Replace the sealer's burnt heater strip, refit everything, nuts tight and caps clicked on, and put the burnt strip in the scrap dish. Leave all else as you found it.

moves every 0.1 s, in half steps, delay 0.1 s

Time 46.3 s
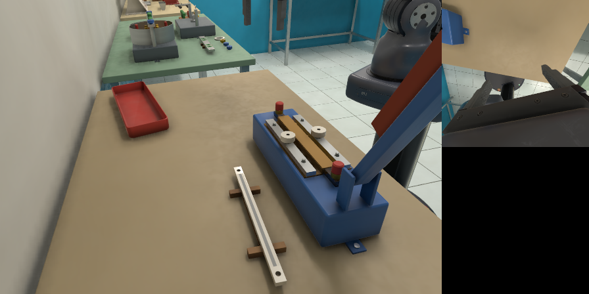C533 R528548477500600500434500575110e605456476

hold
B504496500
B513488500
B525478500
B532471500
B532471500
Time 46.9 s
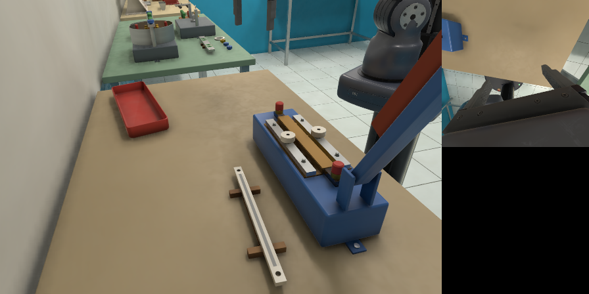C533 R513548477500600500434500575110e593456476

B526477500
B514487500
hold
hold
hold
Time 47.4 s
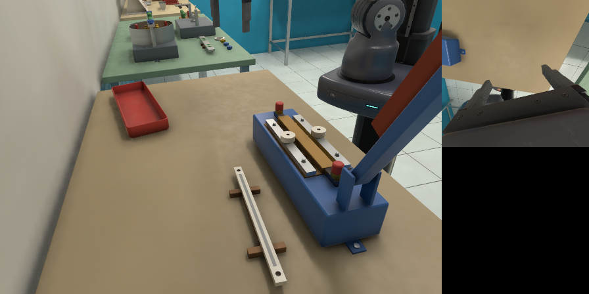C533 R506548477500600500434500575110e583456476

hold
hold
hold
R502500494500504500460
R508504465500526500460
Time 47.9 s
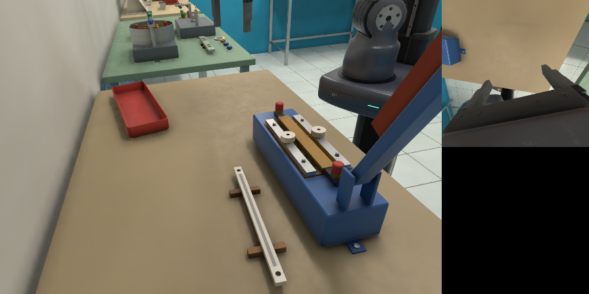C533 R506548476500600500435500576107e583456476

R519508430500552500460
R525512407500568500460
R526512399500574500460
R524514396498574499465
R525514394498574499500
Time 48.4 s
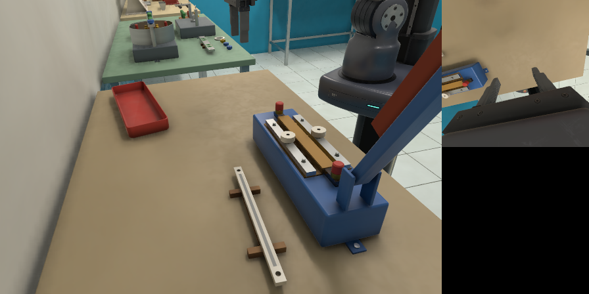C533 R512552449500600501497500600058e585455470

R525514394500576500500
R524512396500576500500
R526512397497576501500
R527514395497578501500
R525514394498576499500
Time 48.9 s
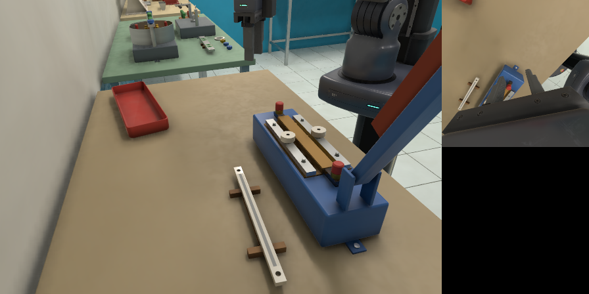C533 R518555420500600501564500577045e582457461

R525514394498576499500
R524512396500576500500
R524512396500576500500
R525514394498576499500
R526514399497576501500
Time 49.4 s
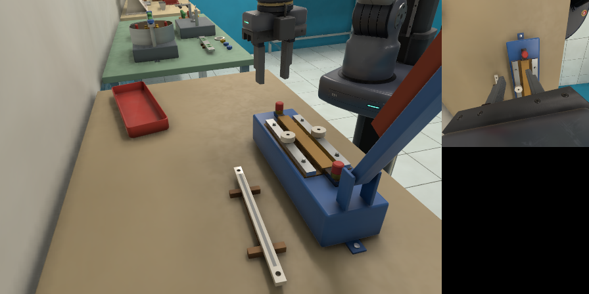C533 R524559393500600501597500524045e578463447

R523518413497570501500
R517522434498558499500
R508514465500534500500
hold
hold
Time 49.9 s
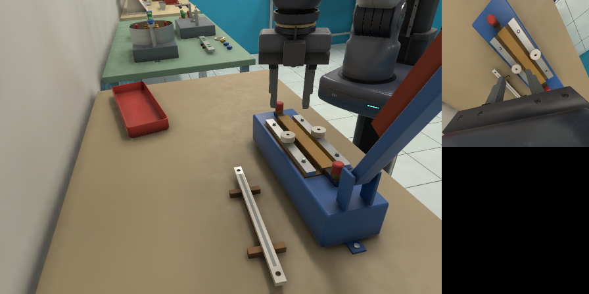C533 R527563378500600501598501482045e576468437

hold
hold
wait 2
R501498504
hold
hold
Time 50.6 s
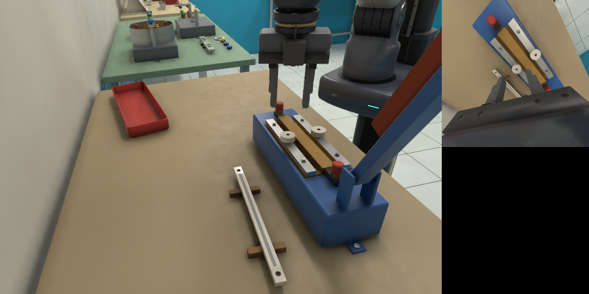C533 R527563378500600501598500482045e576467437

hold
R499534496
R498568489498498499500
R500578489
R501564498
R501538503
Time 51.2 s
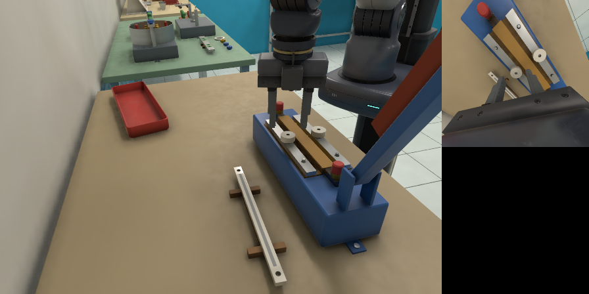C533 R527576376500600500598500483045e572473432

hold
hold
hold
R499500502
R499500502500500500460
R501498503500500500460
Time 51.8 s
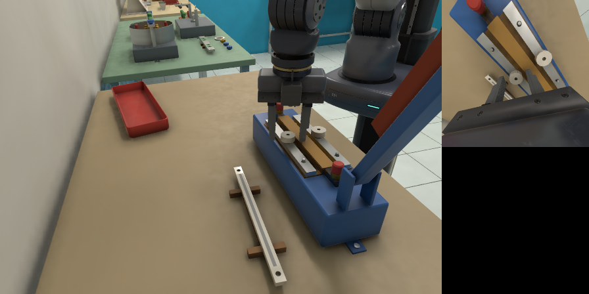C533 R527580377500600500598500483044e571473431

R501498503500500500460
R501498503500500500465
hold
hold
R497498501500474500500
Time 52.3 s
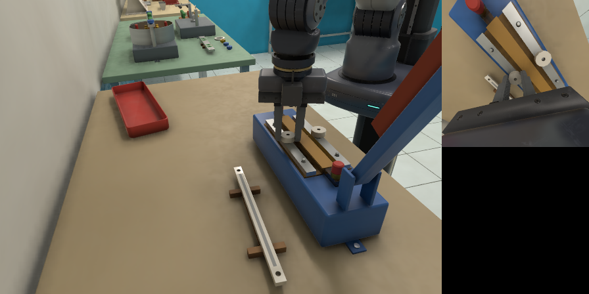C533 R527579377500600500598500483025e571473431

R497498501500430500500
R497500501500398500500
R499500502500388500500
R499500502498386499500
R499500502498386499500
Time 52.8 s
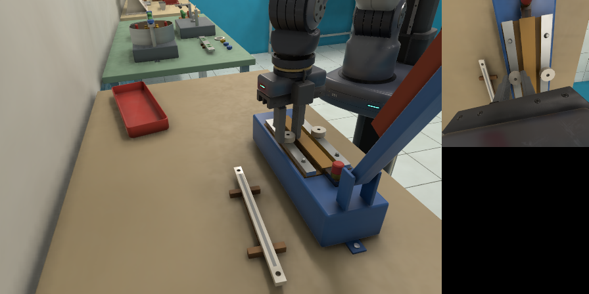C533 R527579377500600500583500556025e571473431

R499500502498386499500
R499498502498386499500
R499498502498388499500
R499500502498388499500
R499500502498386499500
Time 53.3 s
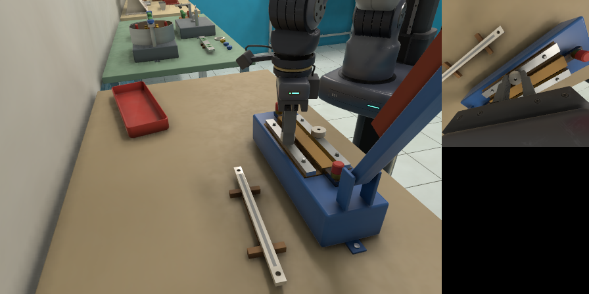C533 R527579376500600501491499600025e571473431

R499500502498388499500
R499498502498388499500
R499498502498388499500
R499498502498386499500
R499500502498386499500
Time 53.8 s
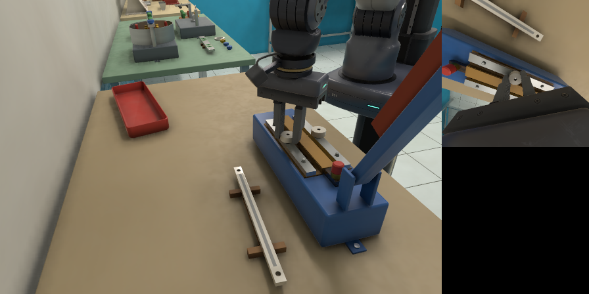C533 R527579376500600501409499540025e571473431

R499500502498386499500
R499500502498388499500
R499498502498390499500
R499498502500388500500
R499498502500386500500
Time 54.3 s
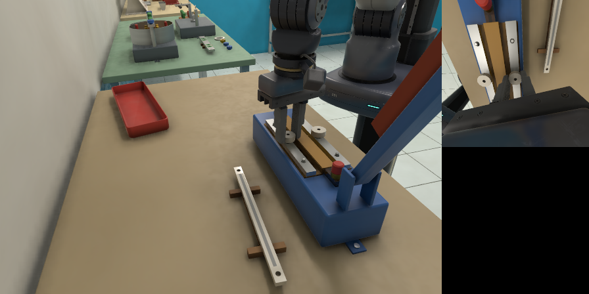C533 R527579376500600500420500439025e572473431

R497500501500388500500
R497500501500388500500
R497500501500388500500
R497498501500386500500
R497498501500388500500
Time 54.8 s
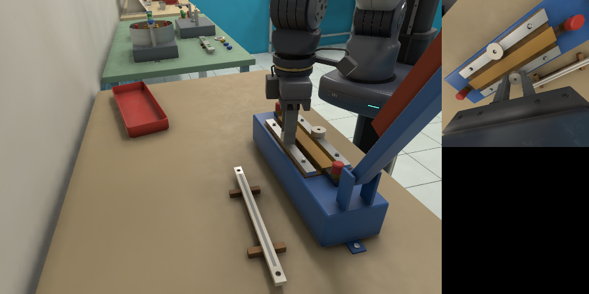C533 R528579376500600500515500401025e571473431

R497498501500414500500
R497500501500456500500
hold
hold
R497500501500502500510
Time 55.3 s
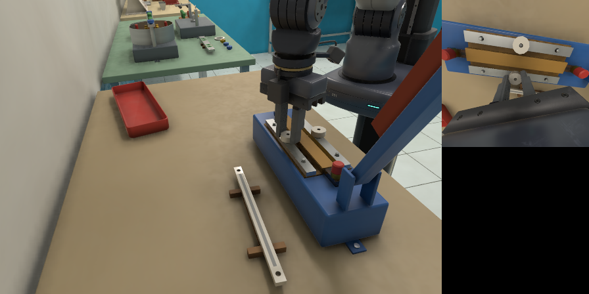C533 R527579377500600500561500421025e571473431

R497500501500502500509
hold
hold
R501498503500508500500
R501498503500548500500
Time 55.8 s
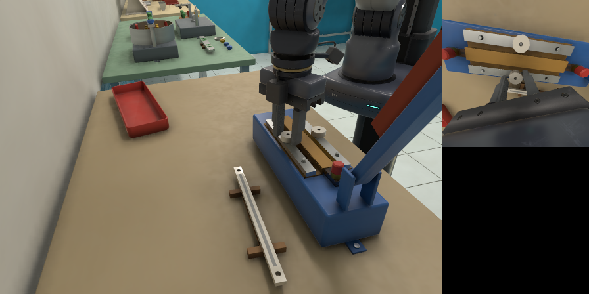C533 R527579376500600500560500420034e571473431

R501498503500590500500
R502498501500610500500
R502498501500612500500
R499498502500612500500
R499498502500612500500
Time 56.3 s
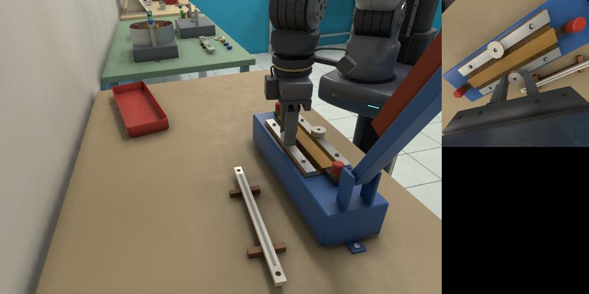C533 R527579376500600500476500403034e571473431

R501498503500612500500
R501500503500612500500
R499500502500614500500
R499498502500612500500
R501498503500612500500
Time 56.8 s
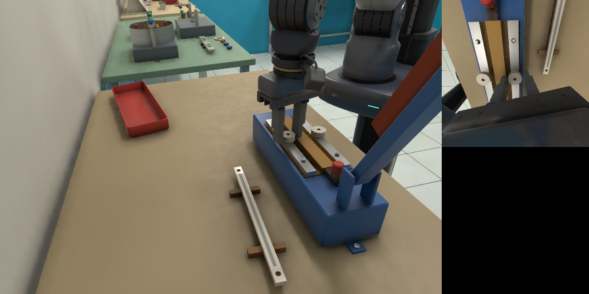C533 R527579376500600500401500484034e571473431

R501498503500614500500
R501498503500614500500
R499498502500612500500
R499498502500612500500
R501500503500612500500
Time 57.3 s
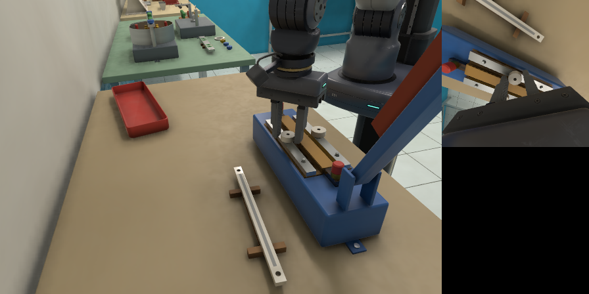C533 R527579376500600500430500572034e571473431

R501500503500614500500
R502498501500612500500
R500498500500612500500
R499498502500612500500
R501498503500614500500
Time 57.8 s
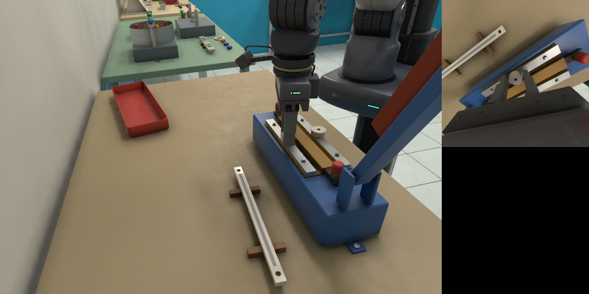C533 R527579376500600500530500595034e571473431

R501498503500606500500
R501500503500564500500
R499500502500522500500
hold
hold
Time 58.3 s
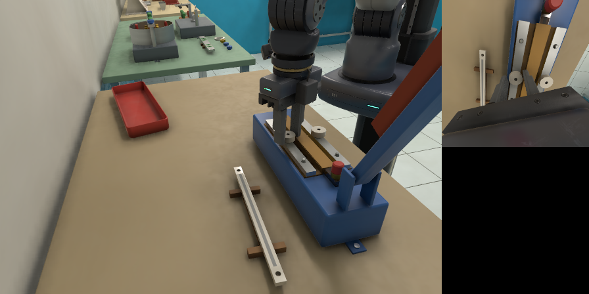C533 R527579376500600500580499561034e571473431

R501498503499500502466
hold
hold
hold
R499498502498492499500
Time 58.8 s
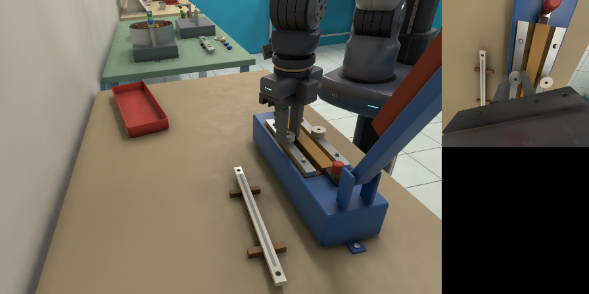C533 R527579377500600500580500560025e571473431

R499498502498452499500
R499498502500410500500
R499498502500390500500
R499498502500386500500
R499498502500386500500
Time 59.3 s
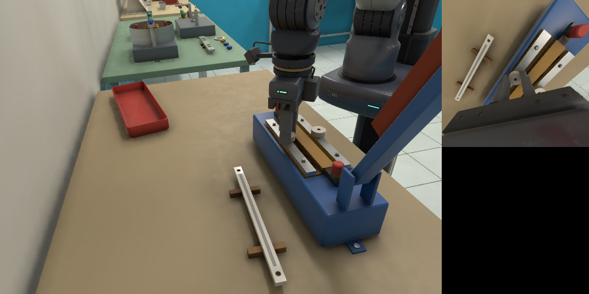C533 R527579376500600500525500597025e571473431

R499498502500386500500
R499498502500386500500
R499498502500388500500
R499498502500386500500
R499498502500386500500
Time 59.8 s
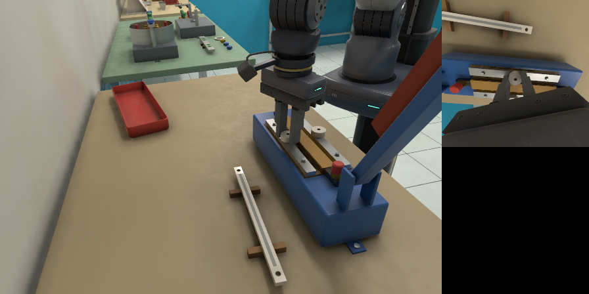C533 R527579376500600500427500568025e571473431

R499498502498386499500
R499498502498388499500
R499498502500388500500
R499498502500388500500
R499498502498386499500
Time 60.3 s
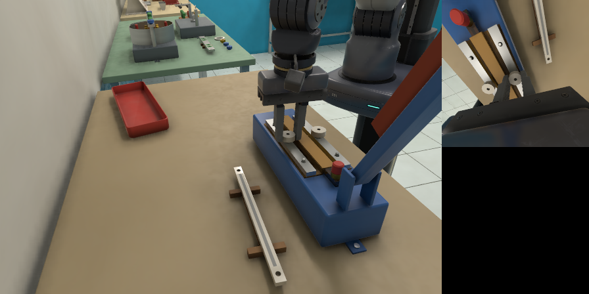C533 R527579376500600500405500468025e571473431

R499498502498388499500
R497498501500388500500
R497498501500386500500
R497498501500386500500
R497498501500386500500
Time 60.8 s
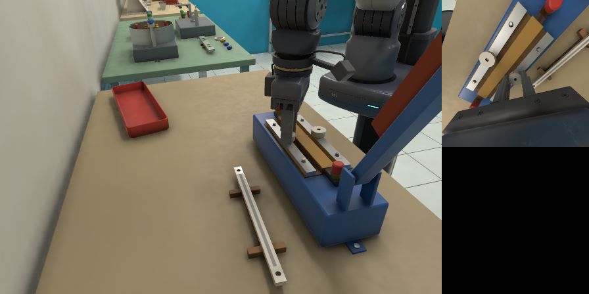C533 R528579376500600500483500402025e571473431

R497498501500388500500
R497498501500396500500
R497498501500434500500
hold
hold
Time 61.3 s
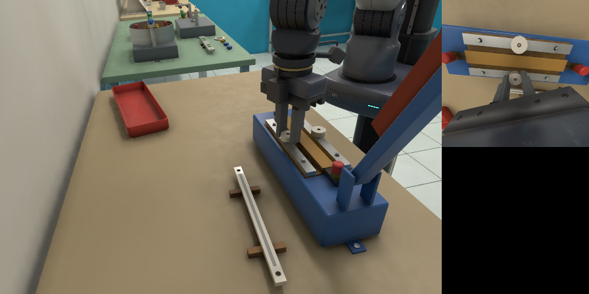C533 R527579377500600500561500420025e571473431

R497498501500500500500
hold
hold
R497498501500502500510
R497498501500502500509
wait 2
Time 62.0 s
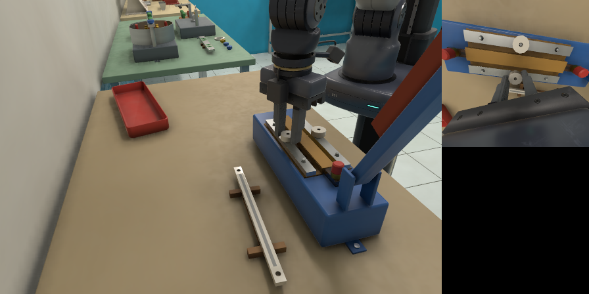C533 R527579376500600500561500421034e571473431

R501498503500508500500
R501498503500548500500
R501500503500590500500
R501500503500608500500
R501498503500612500500
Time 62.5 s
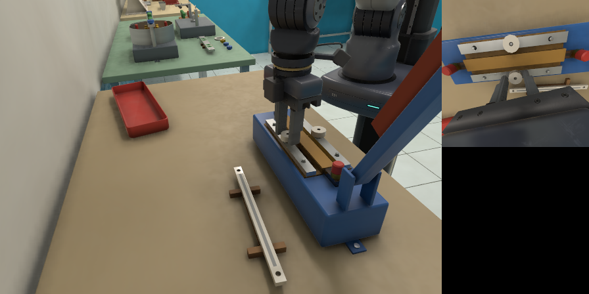C533 R527579376500600500520500402034e571473431

R501498503500614500500
R500498500500614500500
R500498500500614500500
R501498503500612500500
R501500503500610500500
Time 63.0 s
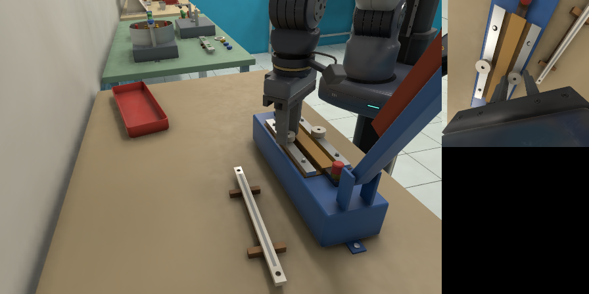C533 R527579376500600500423500436034e571473431

R501498503500614500500
R499498502501612498500
R499498502500614500500
R499500502500612500500
R501498503500612500500
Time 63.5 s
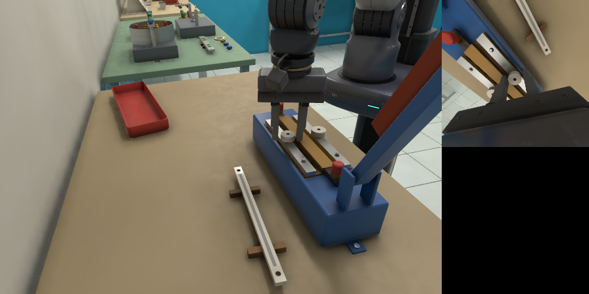C533 R527579376500600500411500546034e571473431

R501498503500614500500
R501498503500614500500
R501500503500612500500
R499498502500612500500
R500498500500614500500
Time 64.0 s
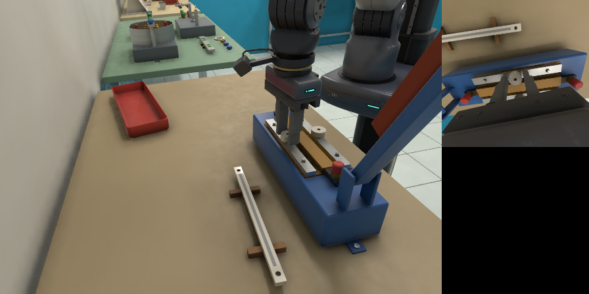C533 R527579377500600500488500599034e571473431

R501498503500612500500
R501500503500612500500
R499498502500606500500
R499498502500566500500
R501498503500522500500
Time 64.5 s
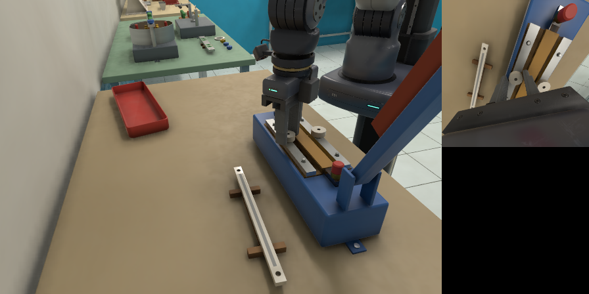C533 R527579376500600500577500564034e571473431

hold
hold
R499500502500500500466
hold
hold
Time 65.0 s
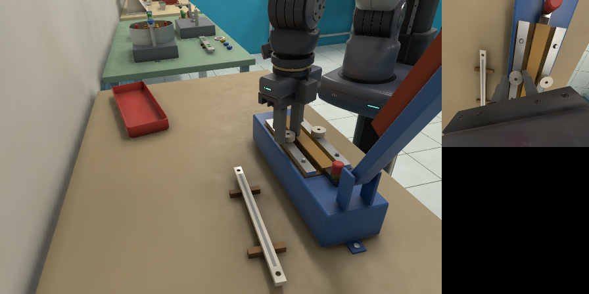C533 R527579377501600501579499561026e571473431

R500498500
R500498500497492501500
R500498500497452501500
R500498500499410502500
R500498500499392502500
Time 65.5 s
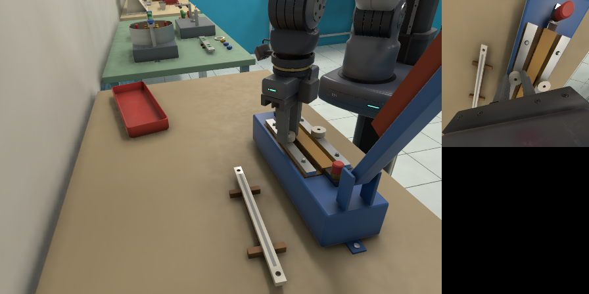C533 R527579377500600500554499584025e571473431

R500498500497388501500
R499498502498386499500
R499498502498388499500
R499498502498388499500
R499498502498388499500
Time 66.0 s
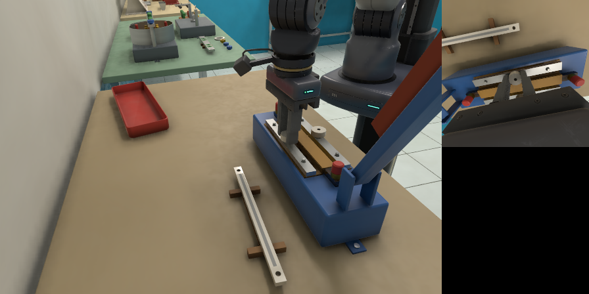C533 R527579376500600501452499588025e571473431

R499498502498386499500
R499498502498386499500
R499498502498388499500
R499498502498386499500
R499498502499386497500
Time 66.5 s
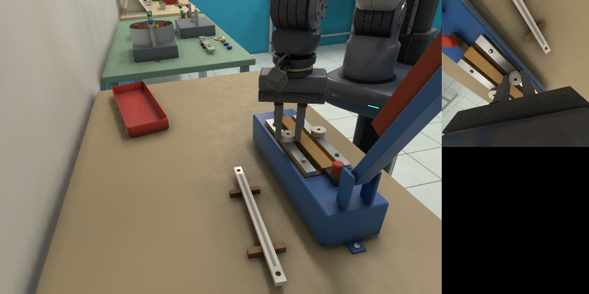C533 R527579376499600501400499499025e572473431

R499498502499388497500
R499498504498388499500
R499498504498386499500
R497498503498386499500
R497498503500386500500
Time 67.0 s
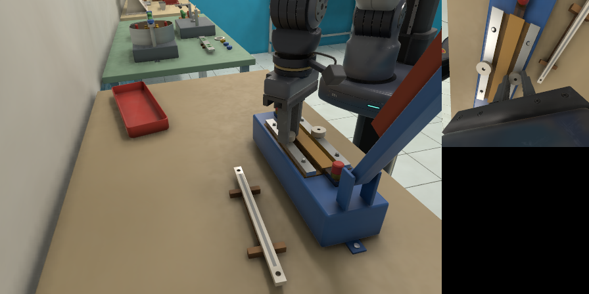C533 R528579376500600500462500407025e572473431

R497498501500388500500
R497498501500388500500
R497498501500386500500
R497498501500396500500
R497498501500436500500
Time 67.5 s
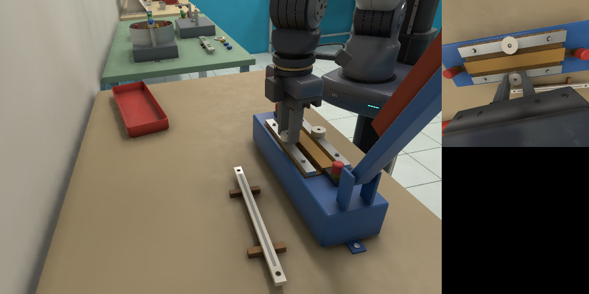C533 R528579377500600500552500415025e571473431

R497498501500478500500
R497498501500496500500
hold
hold
R497498501500502500510
R497498501500502500509
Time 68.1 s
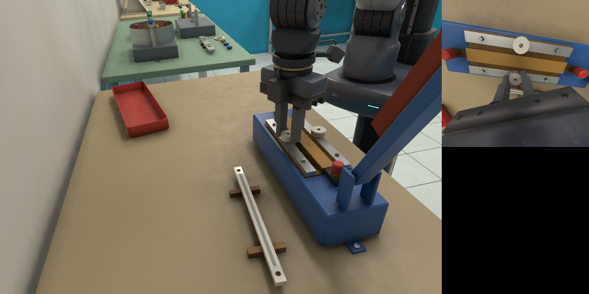C533 R528579377500600500561500421025e571473431

hold
hold
R501498503500508500500
R501498503500548500500
R501498503500590500500
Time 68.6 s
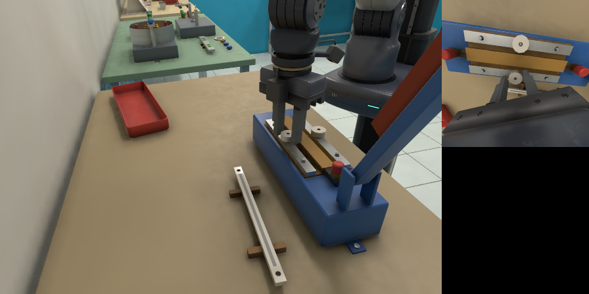C533 R527579376500600500555500416034e571473431

R499500502500608500500
R499500502500614500500
R501498503500614500500
R501498503500612500500
R502498501500612500500
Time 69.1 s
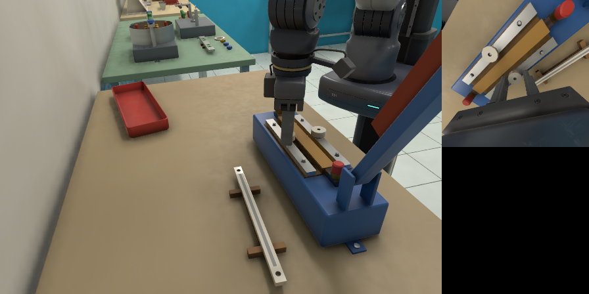C533 R527579377500600500457500410034e571473431

R500498500500614500500
R499498502500612500500
R501500503500612500500
R501500503500614500500
R501498503500612500500
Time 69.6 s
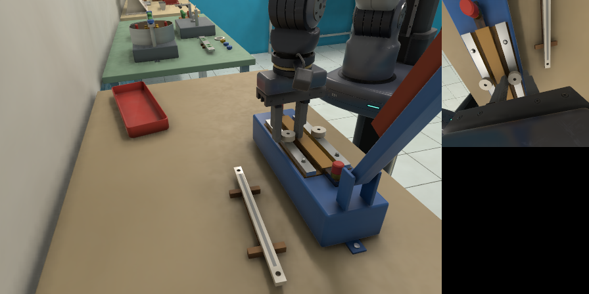C533 R527579376500600500400500494034e571473431

R499498502501614498500
R499498502501614498500
R499498502500614500500
R501498503500612500500
R501498503500614500500
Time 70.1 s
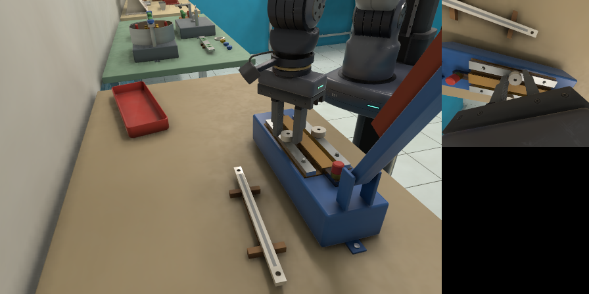C533 R527579376500600500448500585034e571473431

R501500503500612500500
R501500503500612500500
R501498503500612500500
R499498502500612500500
R499498502500604500500
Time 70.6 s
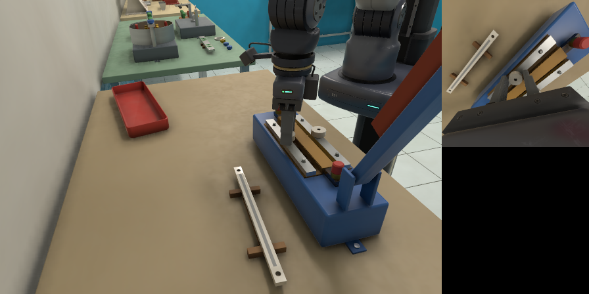C533 R527579377500600500549500587034e571473431

R499498502500566500500
R501498503500524500500
hold
R502498501500500500500
hold
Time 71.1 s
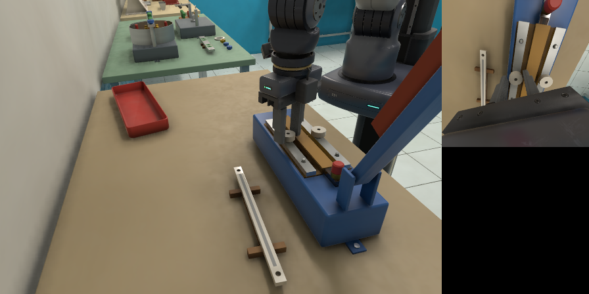C533 R527579377500600500579500561034e571473431

R499500502500500500466
hold
hold
hold
R500498500500492500500
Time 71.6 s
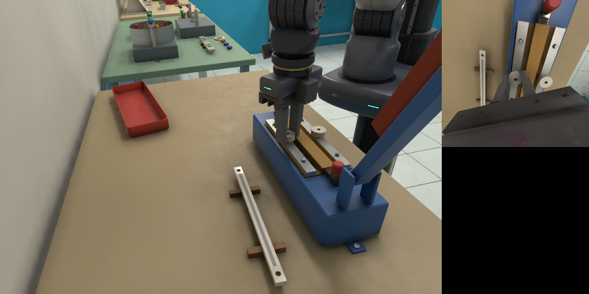C533 R527579377500600500580500561025e571473431

R500498500499450502500
R500498500497406501500
R499498502498386499500
R499498502498382499500
R499498502498382499500
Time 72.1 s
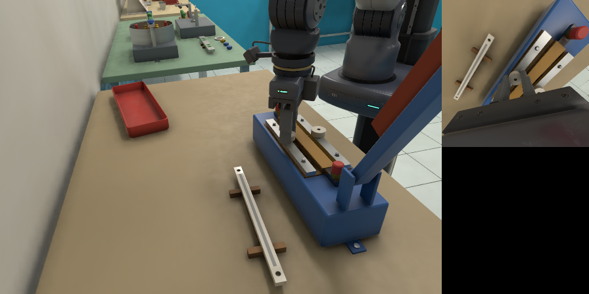C533 R527579376500600500522500597025e571473431

R499498502498382499500
R499498502498382499500
R499498502498382499500
R499498502498382499500
R499498502498384499500
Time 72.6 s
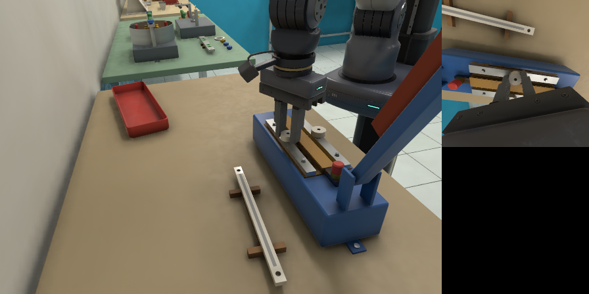C533 R527579376500600501422500562025e571473431

R499498502498382499500
R499498502498380499500
R499496502498382499500
R499496502498384499500
R499496502498382499500
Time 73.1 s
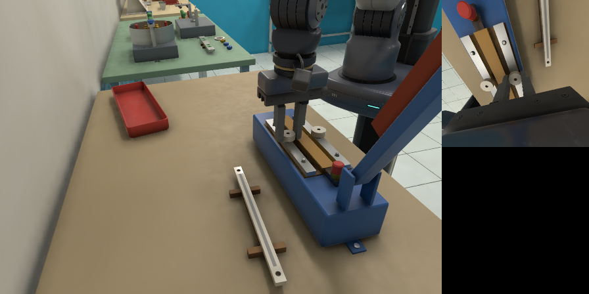C533 R527579376499600500410500457025e572473431

R497494501499384497500
R497494501501382498500
R497494501500382500500
R497492501498382499500
R497492501498390499500
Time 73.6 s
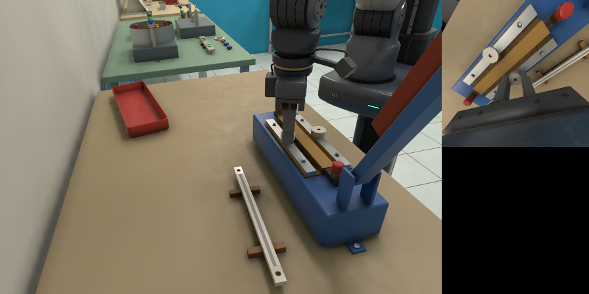C533 R527579376500600500499500400025e571473431

R499496502499432502500
R499498502499476502500
hold
hold
R499468502
